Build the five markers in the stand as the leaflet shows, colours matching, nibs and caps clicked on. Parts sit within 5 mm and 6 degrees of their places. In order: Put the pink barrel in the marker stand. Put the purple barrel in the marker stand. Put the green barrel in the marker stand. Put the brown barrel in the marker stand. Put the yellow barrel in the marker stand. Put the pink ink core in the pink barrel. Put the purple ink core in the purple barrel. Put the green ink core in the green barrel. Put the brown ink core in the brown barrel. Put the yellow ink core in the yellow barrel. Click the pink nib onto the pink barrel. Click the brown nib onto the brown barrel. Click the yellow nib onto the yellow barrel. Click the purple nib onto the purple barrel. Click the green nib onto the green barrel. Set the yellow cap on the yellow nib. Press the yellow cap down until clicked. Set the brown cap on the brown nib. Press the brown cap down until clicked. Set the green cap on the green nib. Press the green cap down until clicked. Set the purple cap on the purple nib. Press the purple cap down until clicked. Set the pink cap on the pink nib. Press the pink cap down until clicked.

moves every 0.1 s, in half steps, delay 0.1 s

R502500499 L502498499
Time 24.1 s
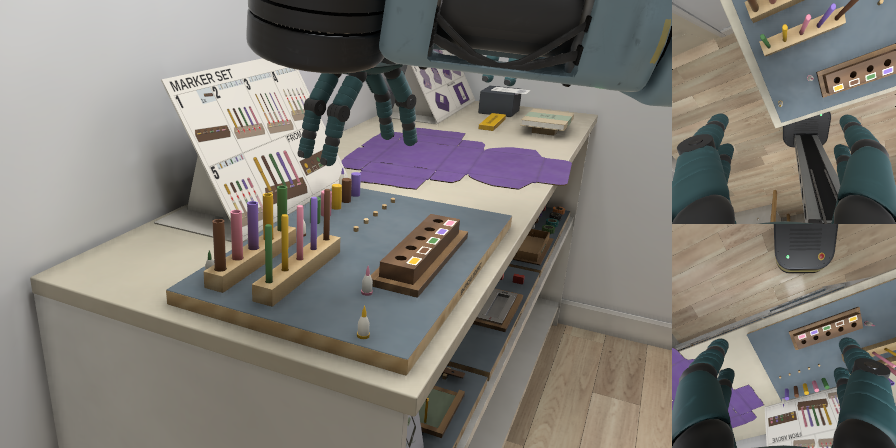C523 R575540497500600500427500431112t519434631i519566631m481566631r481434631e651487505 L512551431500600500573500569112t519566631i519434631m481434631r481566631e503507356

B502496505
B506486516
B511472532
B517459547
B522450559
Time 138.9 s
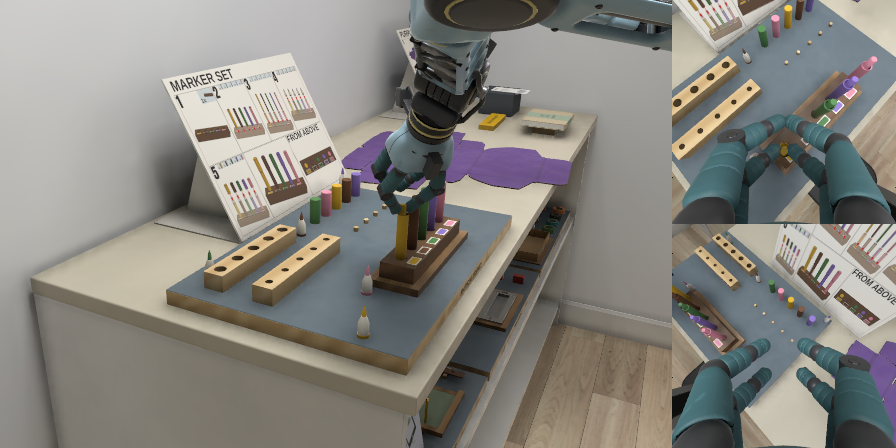C523 R550555547449584482468500595027t519478631i519522631m481522631r481478631e654525561 L528579466483584552595500532000t519508631i519494631m481489632r481511631e532501369

hold
L499502498
Lt500499499
Lt500502499i500499499m500503498r500497498
Lt500508500i500491500m500497499r500503499
Lt500511501i500486501m500493500r500507500
Lm500493500
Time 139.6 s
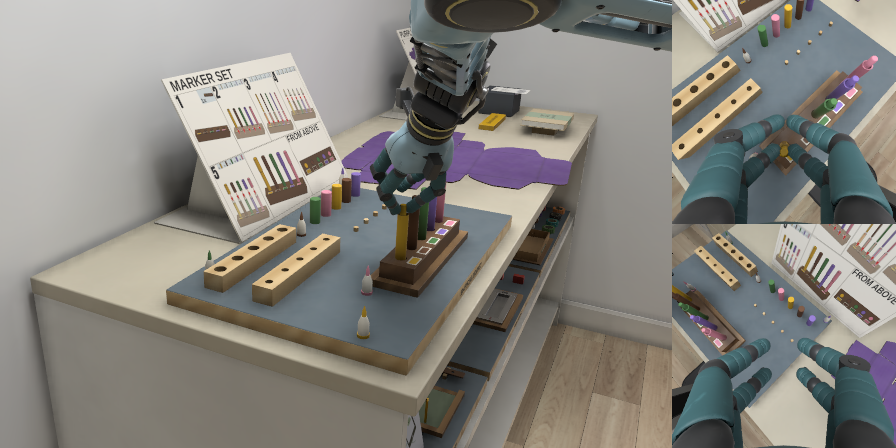C523 R550555547449584482468500595027t519478631i519522631m481522631r481478631e653525561 L528580466483584551595500532010t519514630i519488631m481487631r481513631e532501369

hold
L501494498i500497500
L496480493502502501500
L488468485504504501500
L468482463509508504500i500501500e521518437
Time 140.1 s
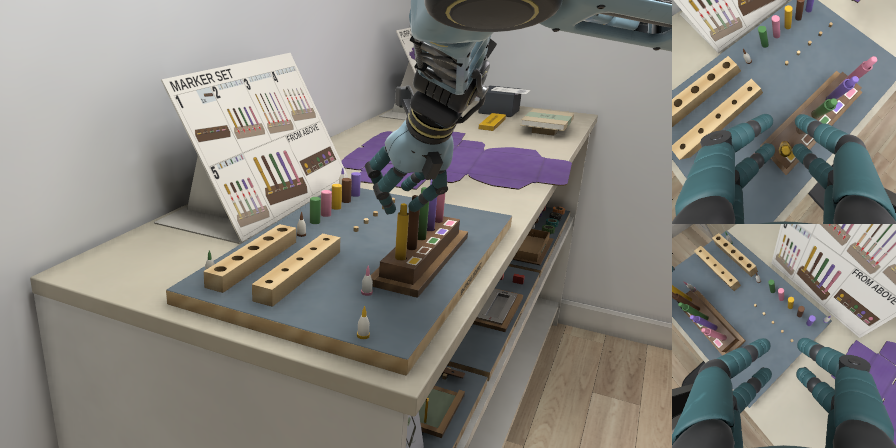C523 R550555547449584482468500595027t519478631i519522631m481522631r481478631e654525561 L528578466483584552595500531022t519519631i519481631m481482631r481518631e532500367

L448510443514512505500t500499500e529544414
L440548435516512504500e529564420
L445574440514512505500e524562440
L462580458e510548475
L479574475505504503500
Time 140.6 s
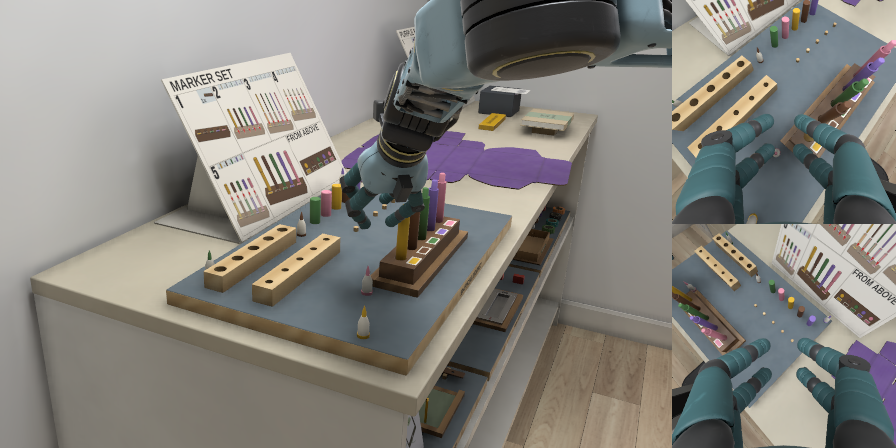C523 R550555546449584482468500595027t519478631i519522631m481522631r481478631e653525561 L518585456485578560597500524020t519518631i519482631m481482631r481518631e537510355

L493554487
L498536494
hold
L501508498
hold
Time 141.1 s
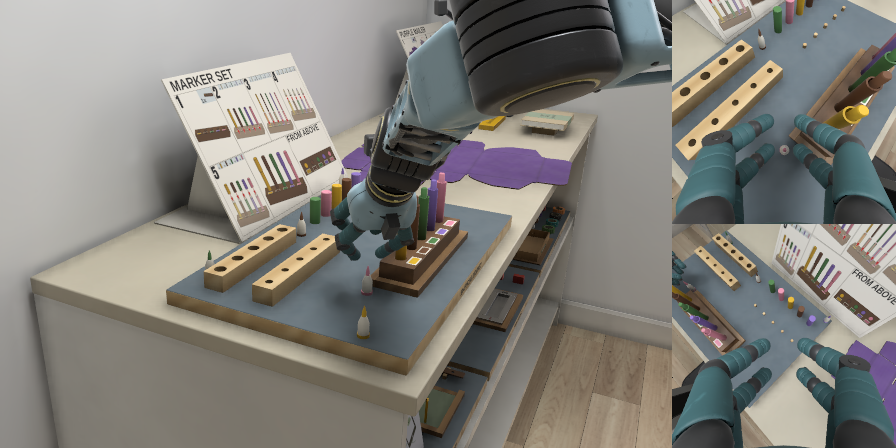C523 R550555547449584482468500595027t519478631i519522631m481522631r481478631e654525561 L517592455485578561597500524020t519518631i519482631m481482631r481518631e536513355

hold
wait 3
L504510501
L504522501
L504534501
L502538499
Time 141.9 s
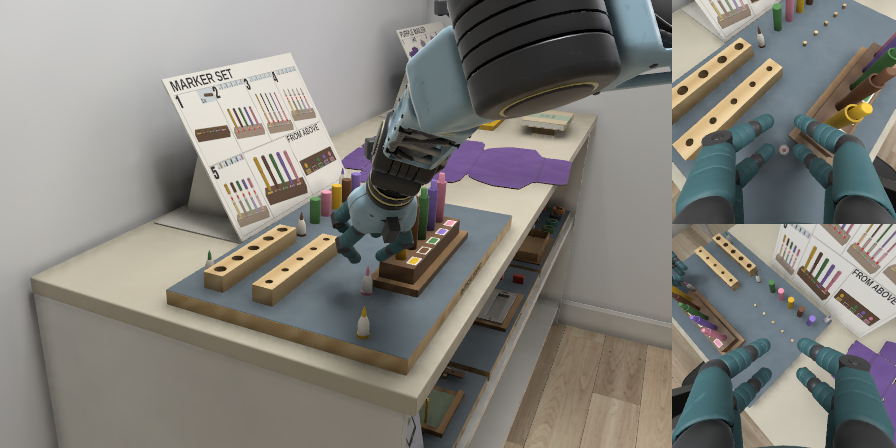C523 R550555547449584482468500595027t519478631i519522631m481522631r481478631e653525561 L517595455485578561597500523020t519518631i519482631m481482631r481518631e536514356

L502532499
L502524499
L502514499
hold
hold
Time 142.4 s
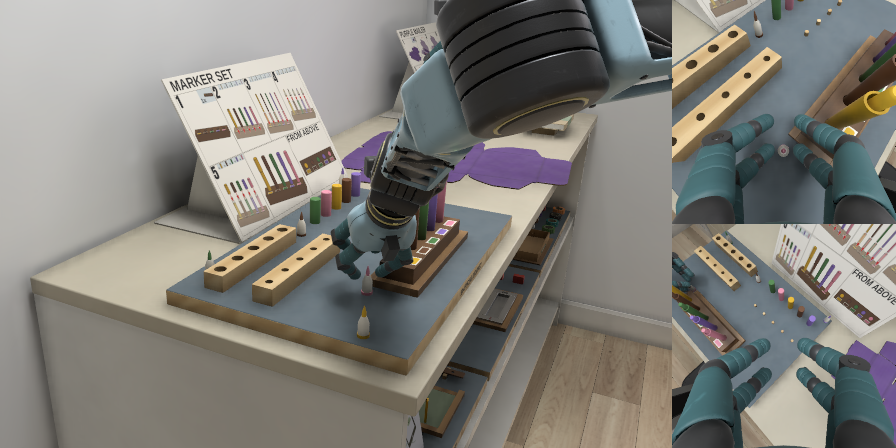C523 R550555547449584482468500595027t519478631i519522631m481522631r481478631e653525561 L517600455485578561597500524020t519518631i519482631m481482631r481518631e535517357

hold
hold
Lt500495500i500505500m500505500r500495500
hold
Lt500495500i500505500m500505500r500495500
Lt500495500i500505500m500505500r500495500
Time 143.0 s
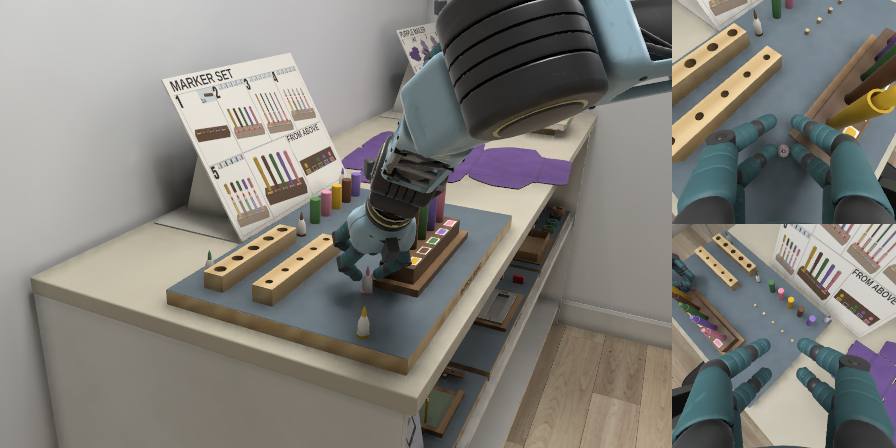C523 R550555547449584482468500595027t519478631i519522631m481522631r481478631e653525561 L517600455485578561597500524011t519513631i519486631m481486631r481514631e535517357

Lt500495500i500505500m500505500r500495500
Lt500495500i500505500m500505500r500495500
Lt500495500i500505500m500505500r500495500
Lt500495500i500505500m500500499r500499500
L502486499t500499499i500502499m500504498r500496498
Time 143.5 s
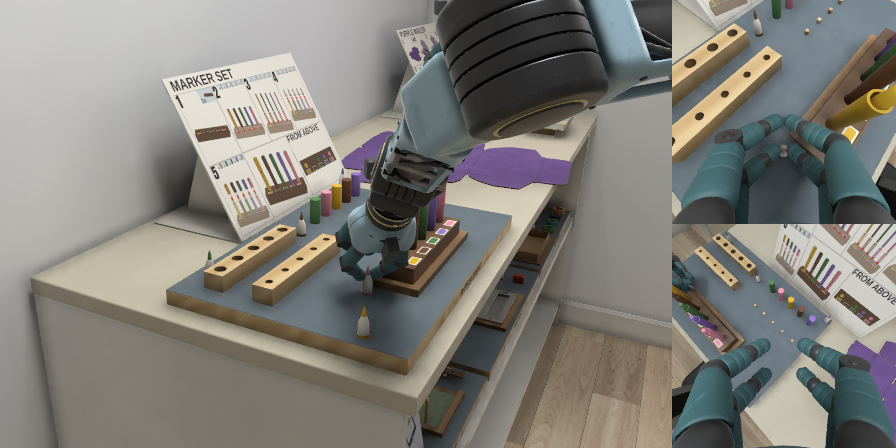C523 R550555547449584482468500595027t519478631i519522631m481522631r481478631e653525561 L517600455485578561597500524000t519506631i519492632m481489632r481511632e535517357

L502460499t500496497i500508496m500510495r500490495
L505426503e505462486
L508394508t500497498i500505497m500508497r500492497e510448483
L518372522t500499500i500503499m500506498r500495498e507442488
L529364538e502444499
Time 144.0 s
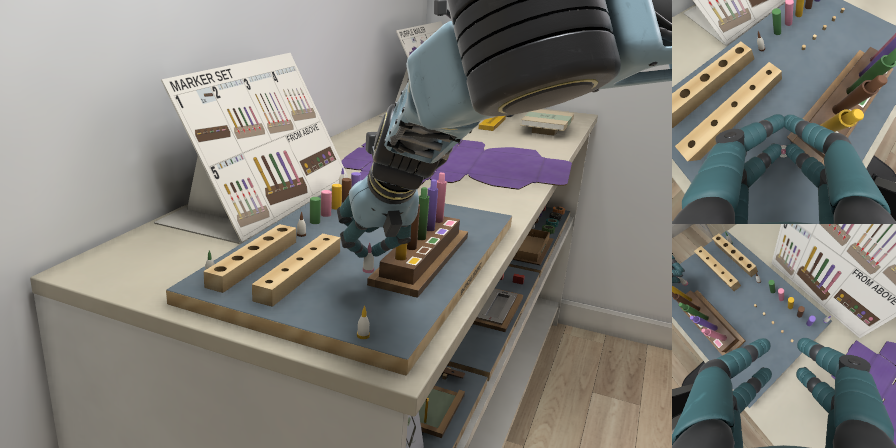C523 R550555547449584482468500595027t519478631i519522631m481522631r481478631e654525561 L518587457485578561597500524000t519506630i519494630m481490631r481509631e537511354

L542368557e492446525
L555380575t500498499
L568398592
L577418606
L584440614
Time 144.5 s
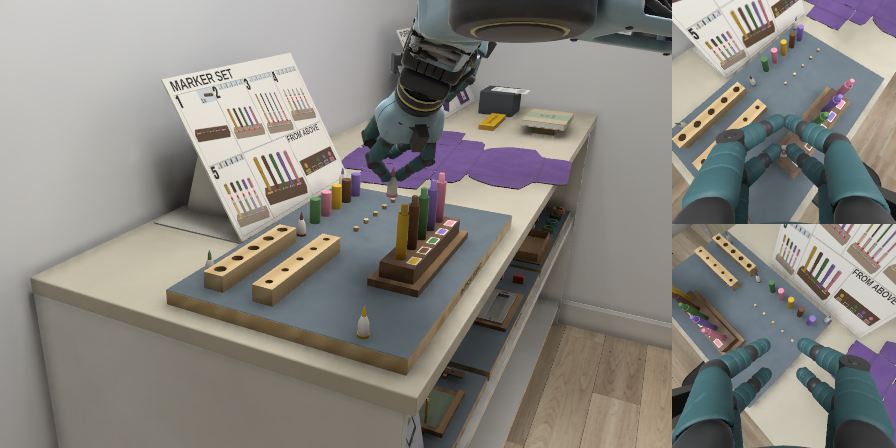C523 R550555547449584482468500595027t519478631i519522631m481522631r481478631e653525561 L528565471485578561597500524000t519506630i519493631m481490631r481510631e534501363

L590462621e471468634
L590482621e479478642
L586502616
L576518600
L559534575
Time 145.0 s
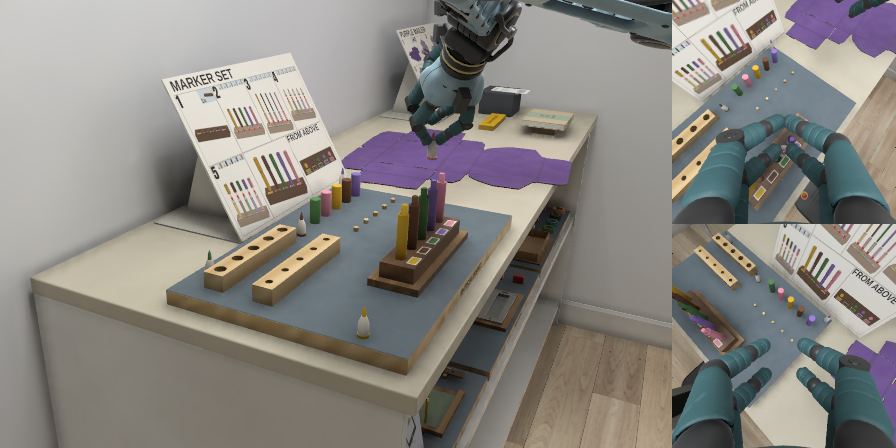C523 R550555547449584482468500595027t519478631i519522631m481522631r481478631e653525561 L544561493485579560597500524000t519507630i519493631m481490631r481510631e530497389

L539538548
L521534524
L508524508
L504516501
hold
